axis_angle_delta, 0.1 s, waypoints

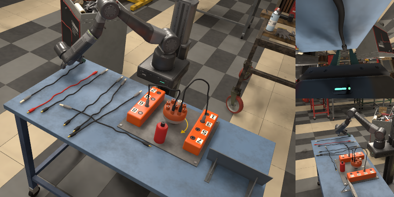R 304 -462 30, -77 0 -64, 0 -100 -1, 28. Base. Camera 1569 529 1028, -73 -29 -62, -46 88 14

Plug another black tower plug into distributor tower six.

position: 0.0 0.0 -1.2; rotation: -0.02 -0.24 0.97 0.2; gripper: 0.0
base: 0.0 0.0 0.0
